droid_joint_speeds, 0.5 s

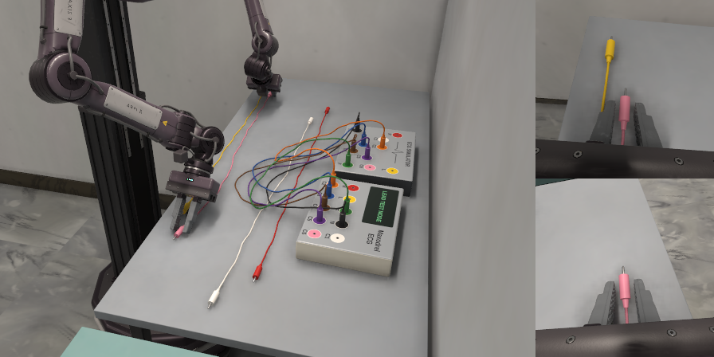R joints 11 34 -72 82 11 -95 -38, 297 -284 16, 5 -71 -70, -100 -7 0, 22. L joints -8 59 -56 88 -35 -73 14, 151 492 16, -13 70 -70, 98 18 0, 22. Torso joints 913. Base. Camera 888 -1051 751, -37 76 -54, 90 43 0

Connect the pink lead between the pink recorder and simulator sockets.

[-0.01, 0.00, 0.02, 0.00, 0.00, 0.00, -0.01, 1.00, 0.00, -0.01, 0.01, 0.00, -0.01, -0.01, 0.00, 1.00, 0.000, 0.000, 0.000, 0.000]
